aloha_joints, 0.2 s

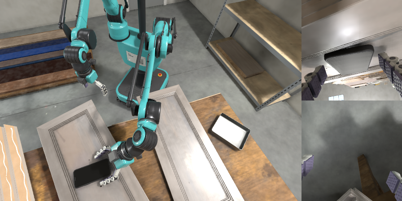R joints -20 33 115 0 90 20, 588 19 59, 0 0 -100, 0 100 0, 116. L joints 18 71 94 46 67 -69, 902 283 85, 57 -51 -65, 67 75 0, 89. Torso joints 14. Camera 864 475 722, -46 -20 -87, -42 91 2
[0.312, 1.235, 1.639, 0.795, 1.173, -1.212, 0.77, -0.341, 0.577, 2.014, -0.002, 1.569, 0.341, 1.00, 0.014]

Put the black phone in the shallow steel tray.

[0.313, 1.240, 1.634, 0.796, 1.174, -1.212, 0.43, -0.341, 0.577, 2.014, -0.001, 1.569, 0.341, 1.00, 0.014]
